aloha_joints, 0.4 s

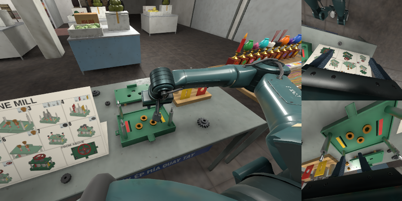R joints 87 48 -89 125 -120 90 88, 450 -175 957, 44 -9 -89, 19 98 -1, 39. L joints 110 78 -84 131 111 -107 56, 300 301 1070, 0 1 -100, 0 100 1, 110. Torso joints 380. Base. Head -21 41. Camera 108 -30 1316, 70 -26 -66, -35 -94 0
[1.925, 1.361, -1.462, 2.291, 1.937, -1.866, 0.985, 1.00, 1.512, 0.832, -1.552, 2.185, -2.088, 1.569, 1.541, 0.35, 0.380, 0.000, 0.000, 0.000, -0.360, 0.722]

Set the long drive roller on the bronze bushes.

[1.928, 1.358, -1.460, 2.289, 1.940, -1.870, 0.987, 1.00, 1.643, 0.893, -1.405, 1.942, -1.682, 1.646, 1.100, 0.35, 0.379, 0.000, 0.000, 0.000, -0.361, 0.722]
